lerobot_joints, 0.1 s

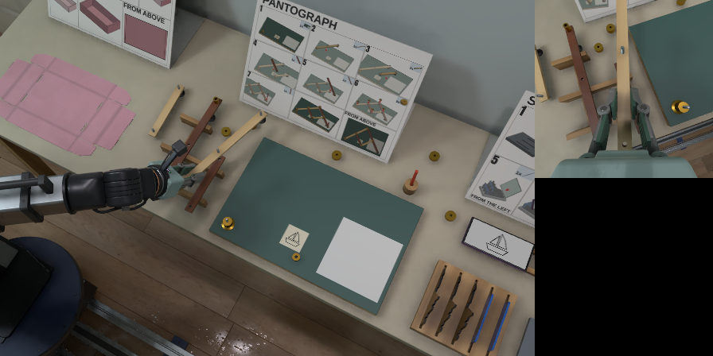R joints -35 87 59 47 28 -57 133, 554 468 95, 19 62 -76, 96 -30 0, 19. Torso joints 605. Base. Camera 997 123 1239, -23 33 -92, 88 47 -5
{"j1.pos": -35.4, "j2.pos": 87.3, "j3.pos": 59.4, "j4.pos": 46.6, "j5.pos": 28.2, "j6.pos": -56.9, "j7.pos": 133.5, "grip.pos": 19, "t1.pos": 605.0, "forward.pos": 0.0, "left.pos": 0.0, "turn_left.pos": 0.0}

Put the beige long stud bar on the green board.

{"j1.pos": -33.4, "j2.pos": 87.5, "j3.pos": 83.7, "j4.pos": 71.1, "j5.pos": 21.8, "j6.pos": -52.5, "j7.pos": 144.6, "grip.pos": 0, "t1.pos": 605.0, "forward.pos": 0.0, "left.pos": 0.0, "turn_left.pos": 0.0}
